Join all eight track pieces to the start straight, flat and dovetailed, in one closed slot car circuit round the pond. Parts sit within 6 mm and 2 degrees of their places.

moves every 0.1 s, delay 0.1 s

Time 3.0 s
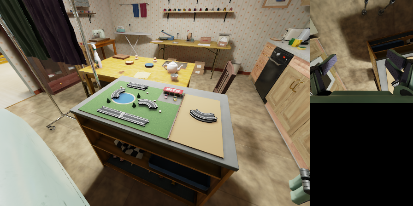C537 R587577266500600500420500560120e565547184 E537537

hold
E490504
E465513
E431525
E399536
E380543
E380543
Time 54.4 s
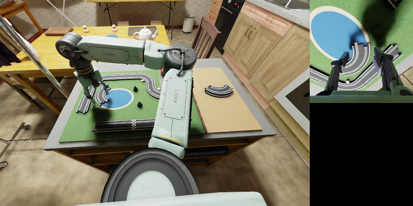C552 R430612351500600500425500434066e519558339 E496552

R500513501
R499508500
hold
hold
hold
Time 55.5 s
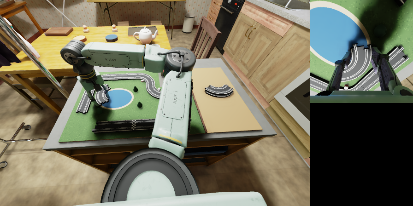C552 R430617352500600500425500434053e519561339 E496552

R500500500500500500493
R500500500500500500504
hold
hold
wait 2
R500494500
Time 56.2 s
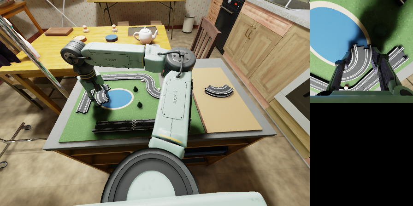C552 R430617352500600500425500434053e519561339 E496552

R501486500500501500500
R508476501500507500500
R519470502500514500500
R534475504500524500500
R545485504500533500500
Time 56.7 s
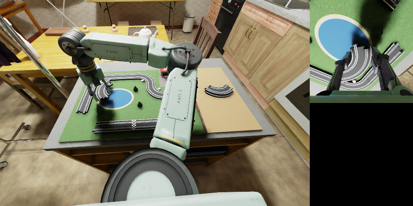C552 R435607352500600500417500445053e522556337 E496552

R549495504500536500500
R551498505500538499500
R550500505499537499500
R551500505499538500500
R551500505500537500500
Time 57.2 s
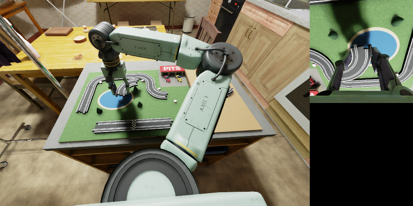C552 R461605355500600500400500508053e544552327 E496552

R550500505500537499500e534490469
R550500505500537499500e531490468
R550500504500537500500e529492467
R551500504500537500500e526494467
R550500505499537500500e522493468
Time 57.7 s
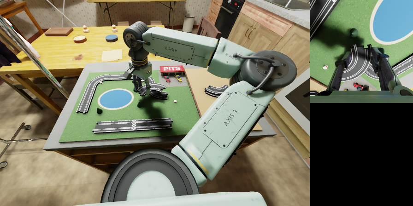C552 R487605357499600501427499568053e562548310 E496552

R550500505499537500500
R550500505500537499500e520503472
R550502505500537499500e520513476
R549506505500536499500e517511477
R539514504500528500500
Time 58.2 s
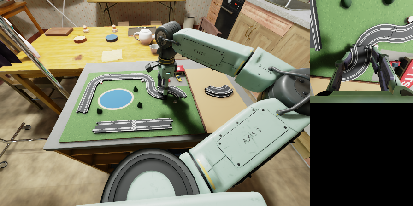C552 R513606360499600500485500599053e573549295 E496552

R528520502500520499500
R514519502500511499500
R505514501
R500507500
hold
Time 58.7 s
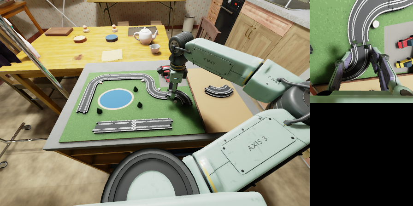C552 R523614361500600500511500599053e578552289 E496552

hold
R497500499
R496501498
R496502498
R499504499
R500505500
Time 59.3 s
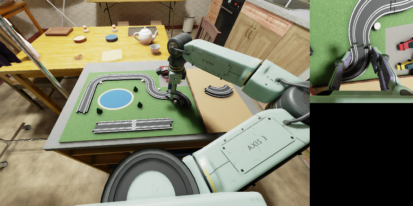C552 R522614360500600500510500599053e578553289 E496552

R500506500
R500506500
R500505500
R500503500
hold
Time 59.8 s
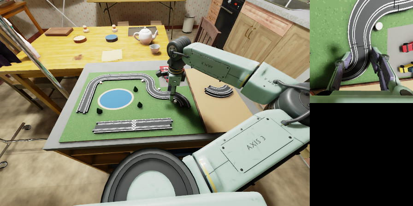C552 R522617360500600500510500599053e578554290 E496552

hold
R500501500500500500510
hold
hold
hold
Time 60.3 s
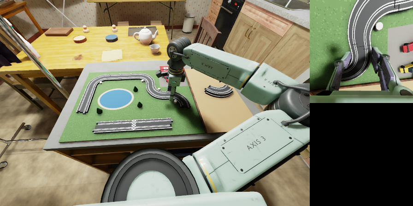C552 R522618360500600500510500599058e578554289 E496552

hold
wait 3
R500494500
R502486500
R509475501
R519470502500499500500
